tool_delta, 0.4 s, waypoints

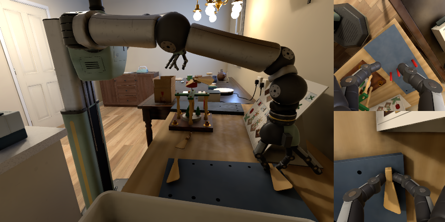R 298 329 423, 1 100 4, 98 0 -21, 9, tips 0 -15 145, 23 102 129, 0 12 148, -23 103 129. L 90 89 1207, 1 100 0, 84 -1 54, 30, tips 0 25 145, 23 -102 129, 0 -23 147, -23 -101 130. Base. Camera 371, -2 32 95, 100 5 0

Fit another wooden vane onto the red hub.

R500500492500500500491t500507498i500493506m500491496r500493506 L500500500500500500501t500500500m500500500r500499499 B500500500
